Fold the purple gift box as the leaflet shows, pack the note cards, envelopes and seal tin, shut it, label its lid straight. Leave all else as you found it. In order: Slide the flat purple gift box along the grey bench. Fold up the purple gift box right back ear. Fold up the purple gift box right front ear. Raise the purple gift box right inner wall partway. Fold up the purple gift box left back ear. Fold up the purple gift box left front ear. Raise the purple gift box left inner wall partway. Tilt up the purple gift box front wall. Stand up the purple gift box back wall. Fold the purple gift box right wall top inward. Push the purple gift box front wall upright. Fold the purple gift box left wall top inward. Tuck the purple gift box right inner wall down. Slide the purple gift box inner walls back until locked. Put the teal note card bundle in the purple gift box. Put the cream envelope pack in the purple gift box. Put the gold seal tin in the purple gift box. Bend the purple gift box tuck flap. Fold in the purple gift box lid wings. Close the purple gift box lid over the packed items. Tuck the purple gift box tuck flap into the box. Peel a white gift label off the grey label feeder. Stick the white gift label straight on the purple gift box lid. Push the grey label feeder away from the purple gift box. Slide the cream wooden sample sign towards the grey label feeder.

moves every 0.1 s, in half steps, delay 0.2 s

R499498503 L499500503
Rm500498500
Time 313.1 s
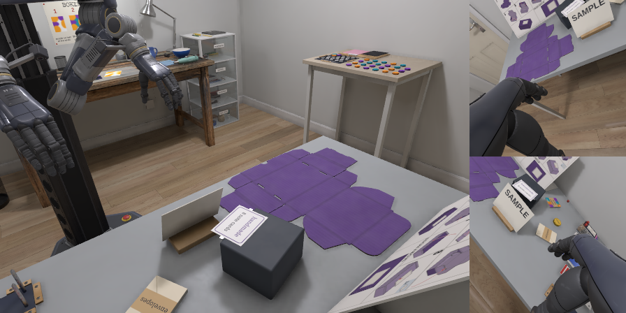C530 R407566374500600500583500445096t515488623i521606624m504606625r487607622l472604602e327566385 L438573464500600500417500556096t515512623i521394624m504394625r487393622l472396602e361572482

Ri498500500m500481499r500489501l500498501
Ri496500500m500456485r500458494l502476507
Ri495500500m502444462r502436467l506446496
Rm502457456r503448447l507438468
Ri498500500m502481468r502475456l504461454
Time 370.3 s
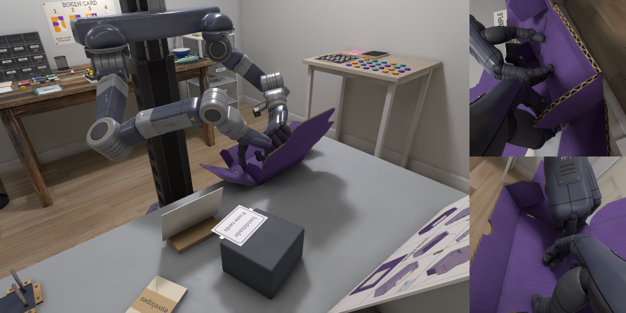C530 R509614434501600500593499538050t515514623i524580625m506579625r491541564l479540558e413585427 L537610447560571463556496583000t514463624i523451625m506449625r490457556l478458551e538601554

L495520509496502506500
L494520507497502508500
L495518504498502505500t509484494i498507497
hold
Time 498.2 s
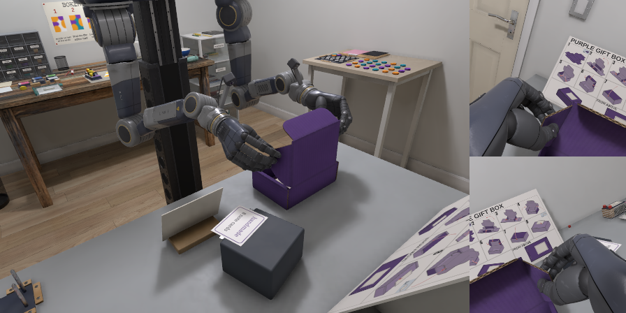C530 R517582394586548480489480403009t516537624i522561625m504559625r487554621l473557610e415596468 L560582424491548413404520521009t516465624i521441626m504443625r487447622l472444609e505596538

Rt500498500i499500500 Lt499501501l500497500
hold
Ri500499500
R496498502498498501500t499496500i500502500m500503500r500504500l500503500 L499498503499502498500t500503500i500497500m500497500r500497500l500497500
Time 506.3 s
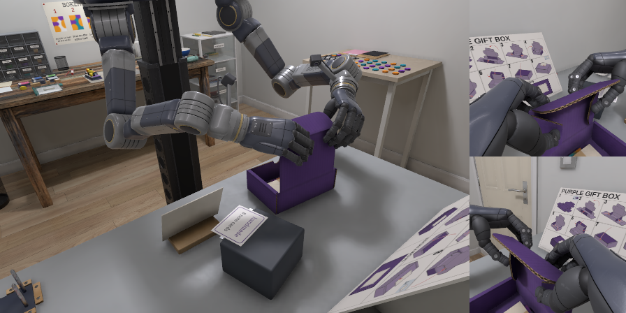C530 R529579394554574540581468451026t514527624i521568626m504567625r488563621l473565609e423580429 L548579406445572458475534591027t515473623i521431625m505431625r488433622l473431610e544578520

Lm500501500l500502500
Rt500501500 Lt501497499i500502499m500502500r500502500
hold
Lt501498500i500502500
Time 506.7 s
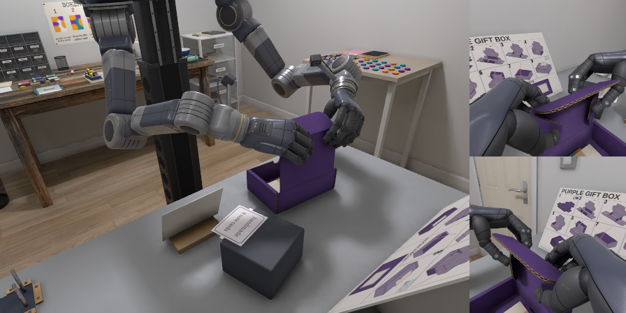C530 R529579394554574540581468451027t515526624i521568626m504567625r488563621l473565609e423580429 L548579406445572458475534591025t515472624i521431625m505432625r488436622l472434610e544578520

R496500500496504500500t500501500i500499500
R493500499492508501500t500499500i500501500m500501500r500501500l500501500e488502503 Lt501497500
R491498499496510502500t500497500i500503500m500503500r500503500l500503500 Lr500501500l500501500
R490498497503512501500 Lt500497499i500503499m499501500l500502500
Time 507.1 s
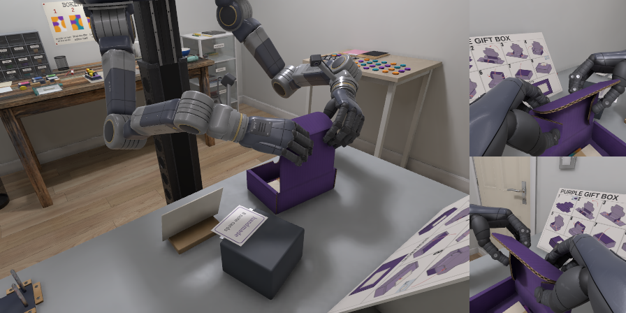C530 R529579394555575537579466450028t515526624i521569626m504568625r488563621l473565609e422580430 L548579406445572458475534591025t515472624i521431625m505433625r488437622l472434610e544578520

R490498496504512500500
R488500496504510500500
R485500495504508498500 Lt500499500i500503500
R483500496502506499500t500502500i500499500r500501500l500501500
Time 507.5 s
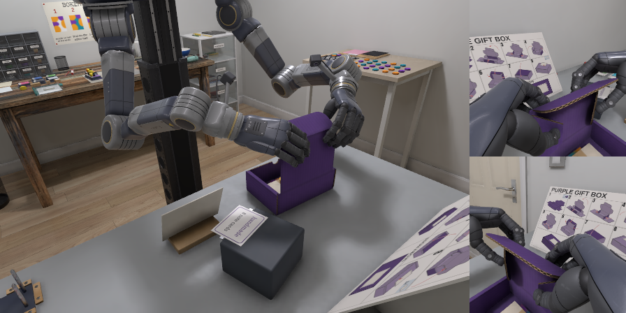C530 R527579393557575534575468442034t515522624i521571626m504570625r488566621l473568609e420582432 L548579406445572458475534591024t515471624i521431625m504434625r488438622l472436610e544578520

R486498497499504498500t500507499i500496499m500499500r500499500l500499500 Lt499500500i500502500
R490498497498500496500t501512498i500494499m500497500 Lm500499501
R493500499496498495500t500510498m500498499r500499500
R494498500497496497500t500504499r500499500 Lt500499500
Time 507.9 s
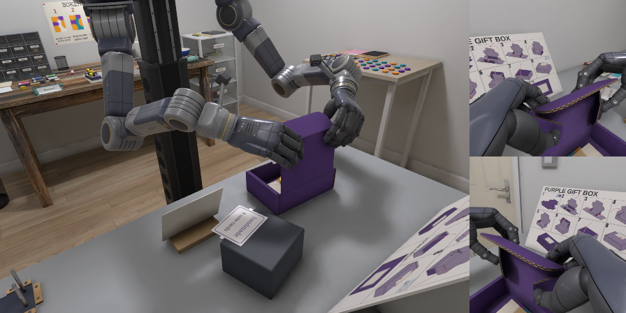C530 R524579392560573532573467440029t515526624i521570625m504569625r488565621l473567609e418583434 L548579406445572458475534591025t515473624i521431626m504434625r488438622l472436610e544578520

Rt499501500i500495499m500499500r500499500l500499500
R498498501 L499498503t500499500
R498500501497500499500
Rt499503500r500499500l500499500
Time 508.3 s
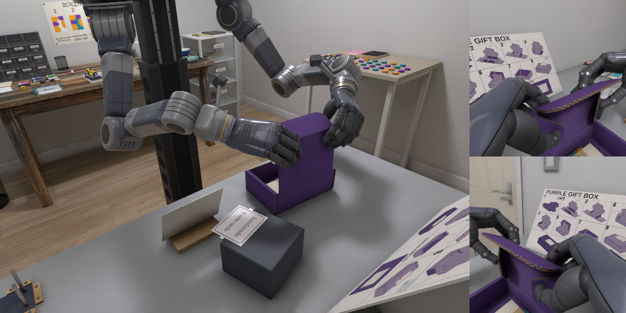C530 R524579392560573532573465442025t516528624i521568625m504568625r488564621l473566609e418584434 L548579406445572458475534591027t515474624i521431626m504433626r488438622l472436610e544578520

R498498501500500500500t499502500i500498500
Rt499501500 L498498501i500501500
Rt499501500i500497500m500499500r500499500l500499500
hold
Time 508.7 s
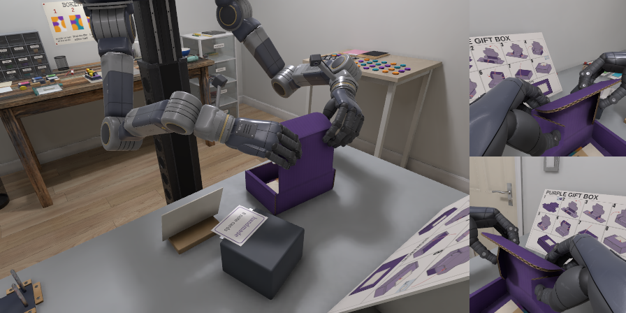C530 R524579391560573532573465442024t516528624i521568625m504567625r488563621l473565609e418584434 L548579406445572458475534591027t515474624i521431626m504433626r488438622l472436610e544578520

Rr500499500l500499500
R497498503t499501500i500498500
R498498505t499500500
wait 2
Ri500498499
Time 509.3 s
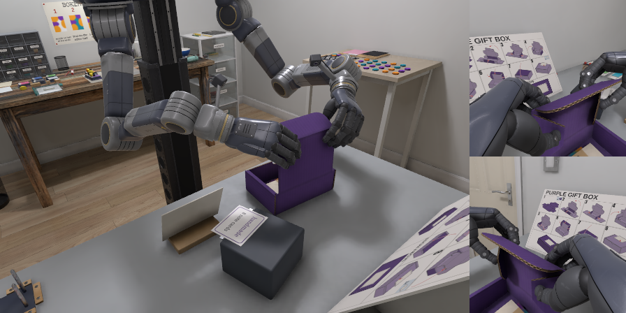C530 R524579392560573532573465442025t515528624i521568626m504566625r488562621l473564609e418584434 L548579406445572458475534591027t515474624i521431626m504433626r488438622l472436610e544578520

R495500504499500498500 L497500503497504499500t500499500
R487504510494498491500 L495502509493512499500t500499500i500501500
R480506515490498487500i500499500 L491504515489516500500t500501500i500499500m500499500r500499500l500499500
R481508516490498485500t500501500i500499500 L489508520485510500500
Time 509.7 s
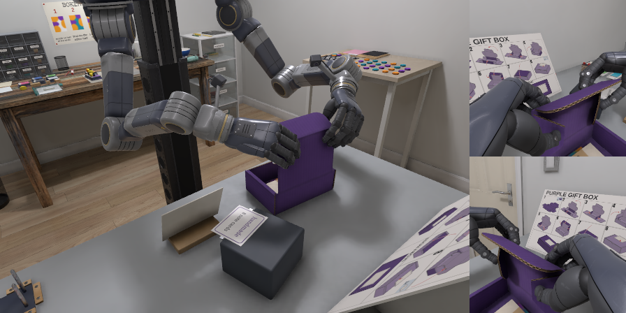C530 R523580392562572531573462443025t515527624i521569626m504566625r488562621l473564609e417585436 L547580407444572458479536591028t515475625i521431626m504433626r488438622l472436610e543578520

R484510519490498485500t500499500i499500500m500501500r500501500l500501500 L487512522482506499500
R485512521489496483500i500499500 L487512522481504497500t500499500i500502500
R487514520488494486500t500499500i500499500 L487514522482504499500t500499500i500502500
R488514518490496491500 L489516522488504496500
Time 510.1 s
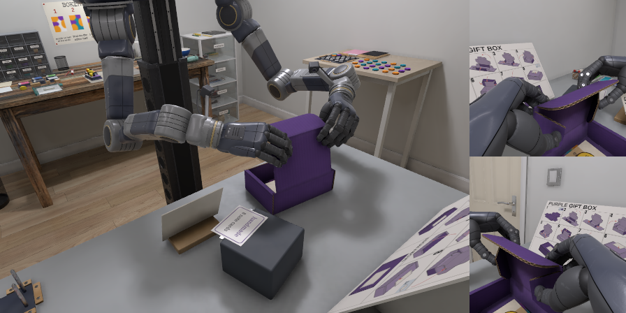C530 R519582396570567527569449448027t515526625i521571626m504567625r488563621l473565609e414590446 L545582411442567453484547587030t515476624i521428626m504432626r488437622l472435610e538583523

R487516516492496497500t500499500i500499500r500501500l500501500 L490516519491506495500i500502499
R486518514493496499500i500499499 L492518518493506494500i500503499
R486518514492496497500t500499500i500499499m500501500r500502500l500502500 L494520517493504494500t501501500m500499500r500499500l500499500
R486518514490496496500t500499500 L496520517493504494500
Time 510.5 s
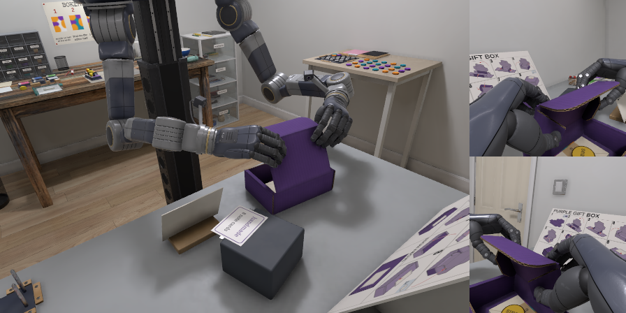C530 R517585399572565524568443453029t515525625i521571626m504567625r488563621l473566609e413592450 L544584415442565450489554583031t514475625i521428626m504432626r488437622l472435610e535585525

R487520512490496497500t500498500i500501500m500502500r500502500l500502500 L496522517493504494500t500503500i499501500m500498500r500498500l500497500
R489522509492494501500m500502500 L498522516496506491500m500498500r500498500l500498500
R488524507491492504500t500497500i500502500m500503500r500503500l500503500 L500524515497508488500t500503499i499499499m500497499r500497500l500497500
R490526506490492502500i500502500 L501528513497510488500t500503499m500497499
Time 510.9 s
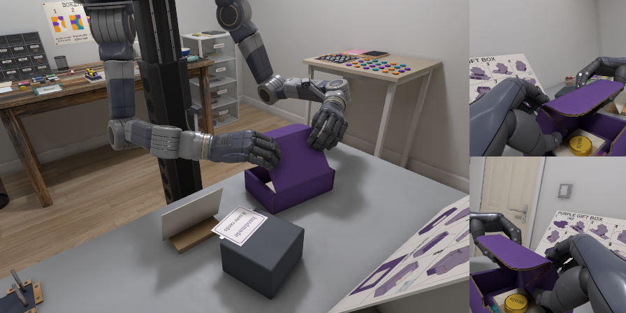C530 R514590402572566522568439460033t515523625i522572626m504569625r488566621l473568609e412594456 L543590418444565449495559580035t515478625i520427626m503429626r488434622l472433610e531588528

R491522506492492501500t500498499 L501524508496508491500i500500499r500499499
R495510504494496500500 L500514504l500496500
Lt501494500i501502500m501501500l500498500
R498500501500500500500t500501501 Lt501490500i501503500m501503500r500501500
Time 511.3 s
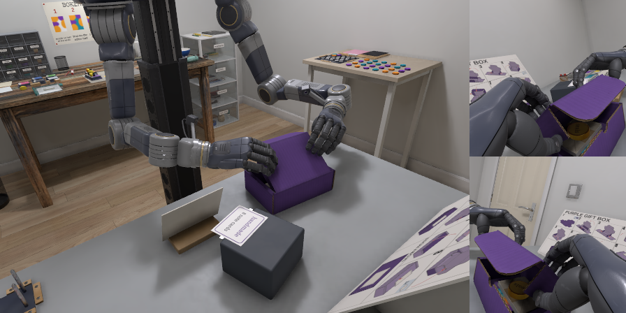C530 R512594402570568521571437468038t515520624i522575626m504572625r488568621l473570609e412594457 L543594420446568450503561579041t515481624i520426625m503426625r488431621l472431610e531588528

Rt500501500i499498499r500505500l499505500
Rt501506500i499496500m500499500r500502500l499501500 Lt501494499i500504499
Rt501507499r500499500l499498500 Lt500496499i499505499m500504499r500502500l500502500
Rt500505500i500497500r500496500l500496500 Lr500501500
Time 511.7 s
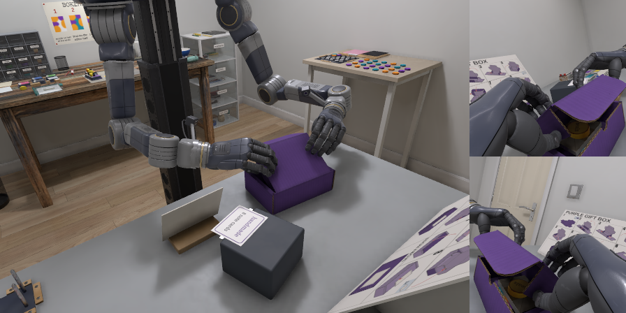C530 R512594402570568521571437468037t515521624i521573625m504572625r488571621l472573609e412594457 L543594420446568450503561579032t515474624i521426625m504427625r488430622l472429610e531588528

Ri500497500m500498500r500495500l500496500 Li500504500
Ri500496499m500497500l500497500 Lt501500500i500502500m500502500
Rt500502500r500497500 Lt501501500i500501500
R499498503500500506500i500498500m500499500r500499500 L499498503506502498500m500501500e515494500
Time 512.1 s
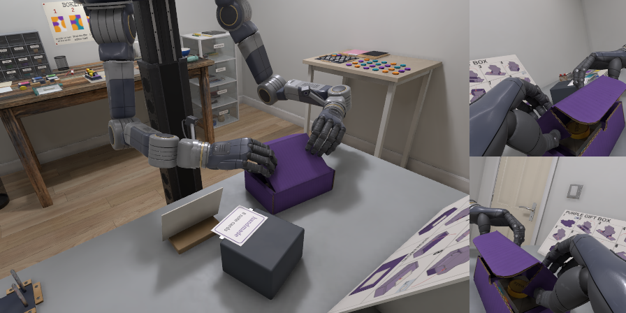C530 R512594402570568521571437467032t515524624i521572626m504570625r488566621l472568609e412594457 L543594420446568450503561579031t515473623i521428625m504428625r488431622l472431610e531588528

R493496505504496520500t500501500i500501500m500501500r500501500l500501500 L499496503514510492500t500499500i500501500m500500499e535482495
R490496506506494530500t500499500i500502501m500502500r500502500l500502500 L499496503523516487500t500499500i500499500m500499500r500499500l500499500
R489498505505492533500t500497500i500503500m500503500r500504500l500504500 L499498503526516483500t500501500i500497500m500497500r500497500l500497500
R489500505503490533500t500499500i500499500m500500499r500501500l500501500 L498498505527516482500t500500499i500499500m500499500r500499500l500498500
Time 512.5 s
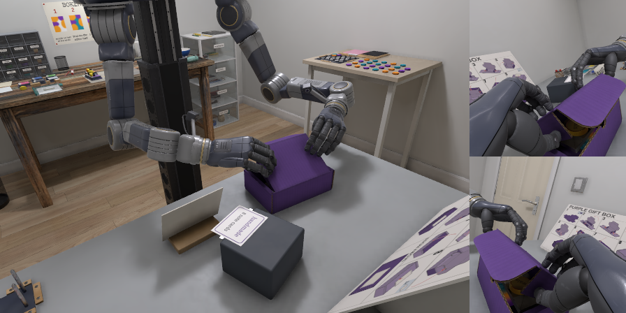C530 R511594403560576524579448468032t515524624i521572626m504571625r488566622l472568609e411593452 L543594421447575460512553584033t515475624i521427625m504428625r488431622l472431610e537584527

R489500505503492529500t500499500i500501500m500500499r500501500l500502500 L499498509526512485500t500502500i500498500m500499500r500498500l500498500
R491502506504496526500t500494500i500505500m500504500r500507500l500507500e499482460 L499500509525508488500t500507500i500495500m500495500r500493500l500493500
R493504509503498523500t500488500i500512500m500512500r500516500l501513500 L496502510522504491500t500513501i500491500m500489500r500487500l501487500
R495504509504500520500t500494500i500504500m500506500r500509500l500509500 L493502509519500492500t500509501i500495500m500493500r500491500l500490499
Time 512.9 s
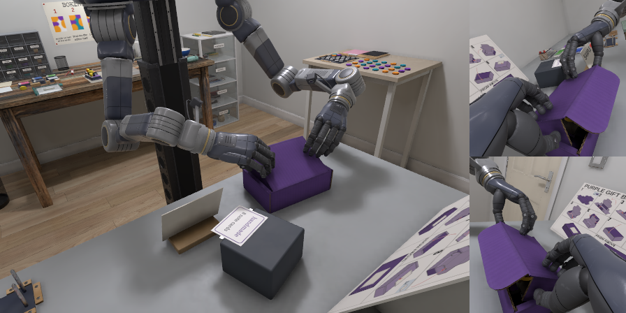C530 R509595404543586529589465471036t515523624i521573626m504573625r487569622l472570609e412590445 L544595423453585479524536590036t514476623i521425625m504425625r488429622l472428610e543579524

R496504512504502520500t500490500i500508500m500512500r500512500l501509500 L493504509519498492500t501510500i500494500m500489499r500491500l500490499
R498504512505506522500m500509500r500506500 L493506509520494492500t501506500i500496500
R498504512504510520500m500508500 L490506508520490492500m500493500
R500504511502510516500 L490506508516488491500t500503500m500501500r500498500
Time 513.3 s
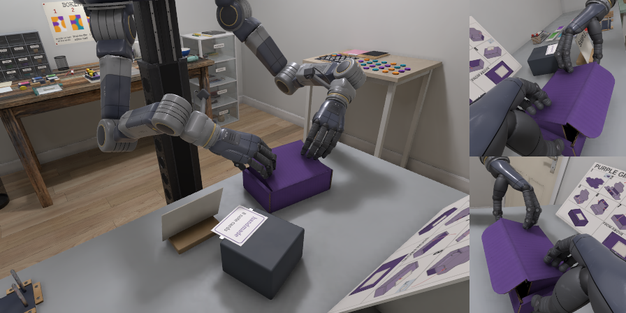C530 R507596406529591531593481470057t514512625i521583626m504586625r487583622l473583609e412587440 L543596425458590492525520595058t515488624i521417625m504413625r488416622l472415609e547576522

R499502507501506508500i500500499m500497500l500501500 L493504505509492496500m500504501l500499500
Rm500495500 L496502502504498498500
Rl499501500 Lr500502500
Rl499502500 Lm500502500r500502500
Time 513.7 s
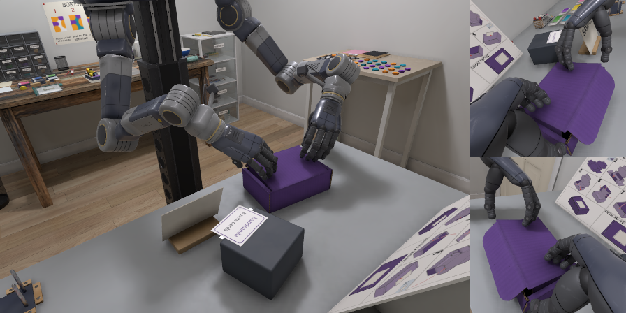C530 R507597407522593531593490464064t514508625i521586625m504588625r487587622l473586609e413586438 L542597426463593498519510598064t515492624i521415625m504412625r488412621l472411609e548576522

R499498503r500499500 L500496504t500495500i500505500m500504500r500505500l500505500
R496498506r500498500 L513478505t500494500i500506500m500511500r500511500l500506500
R491498510500502500500t501498500i500502500m500501500r500501500 L528462506501500502500t500490500i500509500m500512500r500512500l500509500
R491498510501504502500m500501500 L533462502503494503500t500488500i500512500m500512500r500512500l500512500
